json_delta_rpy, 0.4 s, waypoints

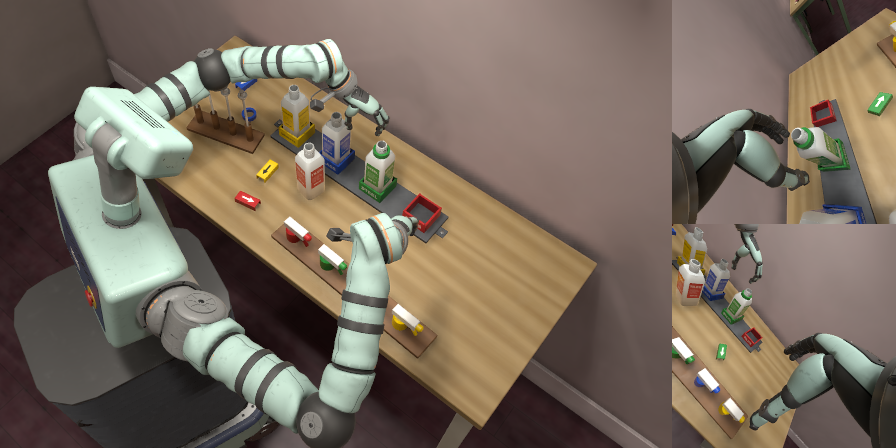R 471 -302 330, 0 0 -100, 91 42 0, 81, tips 13 -10 103, 18 89 104, 3 90 105. L 627 39 222, -1 0 -100, -76 64 1, 51, tips 13 -7 105, 20 -71 105, 5 -71 105. Base. Camera 75 -755 1385, 27 45 -85, 86 -51 0

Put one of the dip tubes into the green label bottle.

{"right": {"position": {"x": 0.0, "y": 1.0, "z": 0.3}, "rotation": {"roll": -0.1, "pitch": -0.1, "yaw": 0.0}, "thumb": {"thumb_x": -0.1, "thumb_y": 0.1, "thumb_z": 0.0}, "index": {"index_x": 0.0, "index_y": -0.1, "index_z": 0.0}, "middle": {"middle_x": 0.0, "middle_y": -0.1, "middle_z": 0.0}}, "left": {"position": {"x": -84.1, "y": 125.1, "z": 5.6}, "rotation": {"roll": -0.1, "pitch": -0.2, "yaw": 11.4}, "thumb": {"thumb_x": 0.2, "thumb_y": 0.1, "thumb_z": 0.0}, "index": {"index_x": 0.0, "index_y": -0.2, "index_z": 0.0}, "middle": {"middle_x": -0.2, "middle_y": -0.3, "middle_z": 0.0}}}
